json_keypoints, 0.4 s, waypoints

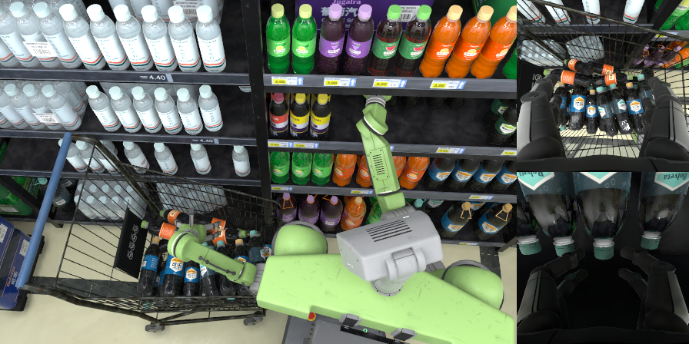R 797 86 1275, 100 3 -1, -3 100 0, 51, tips 19 -33 147, 18 34 147, -18 33 147, -18 -33 147. L 208 586 953, 53 16 -83, 20 -98 -6, 126, tips 18 74 147, 18 -74 147, -18 -74 147, -18 74 147. Base. Camera -257 151 2432, 44 17 -88, 27 -96 -5
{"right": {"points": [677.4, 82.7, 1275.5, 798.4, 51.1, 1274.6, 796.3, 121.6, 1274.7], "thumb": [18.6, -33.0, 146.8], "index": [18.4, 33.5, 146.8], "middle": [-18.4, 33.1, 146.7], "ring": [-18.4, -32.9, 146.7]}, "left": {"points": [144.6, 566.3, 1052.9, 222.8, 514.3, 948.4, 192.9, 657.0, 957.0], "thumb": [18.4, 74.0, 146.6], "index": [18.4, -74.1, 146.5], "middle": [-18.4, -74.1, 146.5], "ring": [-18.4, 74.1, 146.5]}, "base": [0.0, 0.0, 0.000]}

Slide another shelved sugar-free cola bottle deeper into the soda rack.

{"right": {"points": [691.3, 83.1, 1275.3, 811.7, 71.1, 1274.4, 810.7, 102.7, 1274.4], "thumb": [18.6, -13.3, 146.8], "index": [18.4, 13.5, 146.8], "middle": [-18.4, 13.0, 146.7], "ring": [-18.4, -13.8, 146.7]}, "left": {"points": [145.2, 566.5, 1052.7, 223.4, 514.4, 948.2, 193.4, 657.1, 956.8]}, "base": [0.0, 0.1, 0.000]}
